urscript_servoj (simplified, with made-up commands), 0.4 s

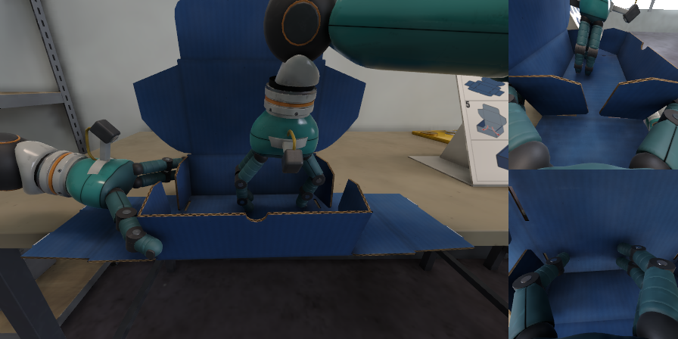R joints 89 41 -65 107 63 -90 -11, 488 -35 801, 21 5 -98, -5 100 4, 70, tips 0 -44 146, 12 43 147, -12 42 146. L joints 44 61 -37 101 136 -46 1, 458 94 822, 6 -97 -25, -100 -5 -3, 126, tips 0 102 125, 12 -103 128, -12 -101 130. Torso joints 407. Base. Head 0 22. Camera 191 0 973, 93 0 -37, 0 -100 0
right: servoj([1.5486, 0.7180, -1.1316, 1.8658, 1.1020, -1.5650, -0.1853])
right: rq_move(114)
right: set_thumb([0.000, -0.044, 0.146])
right: set_index([0.012, 0.043, 0.147])
right: set_middle([-0.012, 0.042, 0.146])
left: servoj([0.7762, 1.0586, -0.6409, 1.7569, 2.3813, -0.8037, 0.0249])
left: rq_move(0)
left: set_thumb([0.000, 0.102, 0.125])
left: set_index([0.012, -0.103, 0.128])
left: set_middle([-0.012, -0.101, 0.130])
set_torso([0.407])
set_base([0.000, 0.000, 0.0000])
set_head([-0.0013, 0.3838])

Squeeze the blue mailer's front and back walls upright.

right: servoj([1.5287, 0.7228, -1.1386, 1.8601, 1.0907, -1.5396, -0.1971])
right: rq_move(122)
right: set_thumb([0.000, -0.042, 0.146])
right: set_index([0.012, 0.039, 0.147])
right: set_middle([-0.012, 0.043, 0.146])
left: servoj([0.7982, 1.0626, -0.6505, 1.7523, 2.3868, -0.8138, 0.0607])
left: set_thumb([0.000, 0.102, 0.126])
left: set_index([0.012, -0.100, 0.130])
left: set_middle([-0.012, -0.102, 0.128])
